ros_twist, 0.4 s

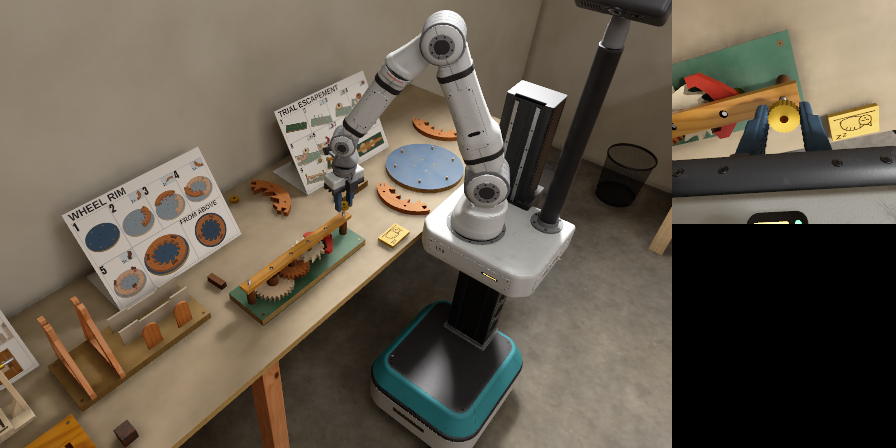R 243 -338 113, 0 0 -100, -98 20 0, 30. Base. Camera 1156 421 1113, -56 -48 -67, -65 76 0

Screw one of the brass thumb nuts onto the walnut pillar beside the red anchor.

twist: {linear: {x: 0.002, y: -0.002, z: -0.032}, angular: {x: 0.00, y: 0.00, z: 0.00}}
gripper: {position: 0.000}
cmd_vel: {linear: {x: 0.000, y: 0.000}, angular: {z: 0.000}}
